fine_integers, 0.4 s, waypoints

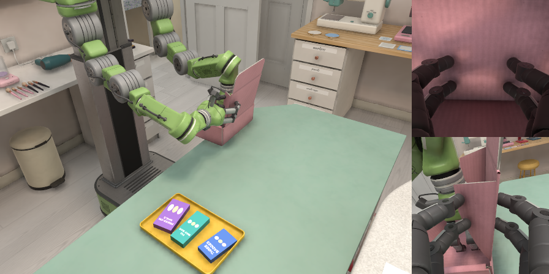R 638 -56 960, -6 98 -17, 98 3 -18, 36, tips 19 -26 146, 18 26 147, -18 23 147, -18 -21 147. L 578 33 817, 0 0 -100, -2 100 0, 64, tips 18 40 146, 18 -40 146, -18 -40 146, -18 40 146. Base. Camera 1199 -888 1517, -51 64 -57, 79 61 -3
63755,-5565,96046,-13811,-12201,-9599,3627,1861,-2647,14650,1842,2579,14677,-1842,2298,14672,-1842,-2101,14661,57772,3294,81743,-240,31402,-36,6436,1814,3996,14637,1842,-4040,14638,-1842,-4043,14641,-1842,3998,14624,0,0,0

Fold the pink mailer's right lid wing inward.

64309,-5053,95861,-13779,-12156,-9582,1599,1862,-1964,14443,1842,1498,14343,-1842,1280,14344,-1842,-1126,14352,57660,3359,81121,-283,31429,112,6592,1813,4096,14616,1842,-4088,14711,-1842,-4187,14687,-1842,4115,14703,46,-3,-1
